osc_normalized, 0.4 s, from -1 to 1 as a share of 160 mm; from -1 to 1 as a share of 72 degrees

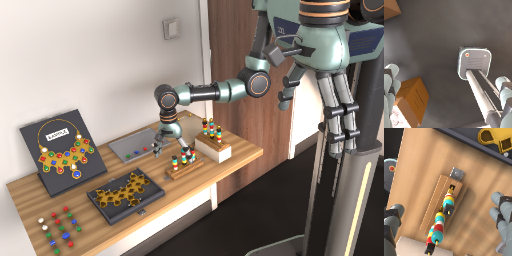R 461 -204 86, 0 0 -100, 73 -68 0, 120, tips 0 -70 147, 12 66 149, -12 66 148. L 349 385 495, 0 0 -100, 0 -100 0, 126, tips 0 75 145, 12 -74 147, -12 -74 147. Base. Camera 630 745 739, -22 -84 -49, -95 29 -8

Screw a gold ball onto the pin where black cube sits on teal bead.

[-0.007, -0.019, 0.011, 0.003, -0.005, 0.017, -0.91, 0.000, 0.046, -0.002, 0.000, -0.026, -0.007, 0.000, -0.028, -0.005, 0.000, 0.000, 0.000, 0.000, 0.000, 0.000, -1.00, 0.000, 0.000, 0.000, 0.000, 0.000, 0.000, 0.000, 0.000, 0.000, 0.000, 0.000, 0.000]
